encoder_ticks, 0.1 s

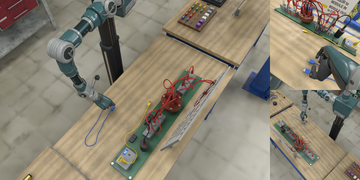R joints 22 96 -106 100 64 26 32, 160 -434 884, -14 31 -94, 99 0 -14, 17, tips 17 24 106, 17 69 107, 6 43 74, -10 41 66, -21 39 60. Torso joints 888. Base. Camera 721 -949 2181, -29 44 -85, 87 49 -5
2302,3137,837,3181,2778,2340,2408,17,17,24,106,17,69,107,6,43,74,-10,41,66,-21,39,60,888,0,0,2048

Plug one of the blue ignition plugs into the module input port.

2295,3084,823,3133,2834,2360,2359,17,17,24,106,17,69,107,6,43,74,-10,41,65,-21,39,60,888,0,0,2048
